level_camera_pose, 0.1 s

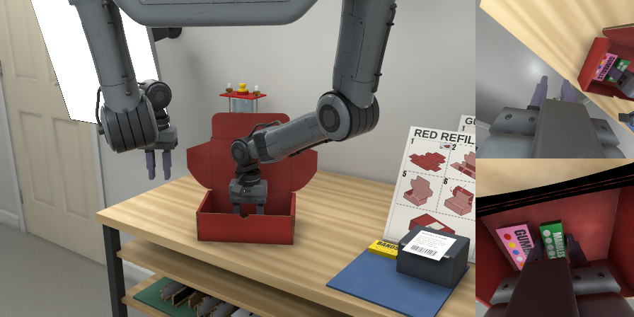R 17 571 1220, 0 100 0, 99 0 -14, 47. L -211 427 1232, 0 100 0, 100 0 -9, 30. Base. Camera 588, -1 30 95, 100 2 0
R504643555500600500599500486047 L447607558500600500600500491030 B500500500

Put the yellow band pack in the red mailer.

R504637555
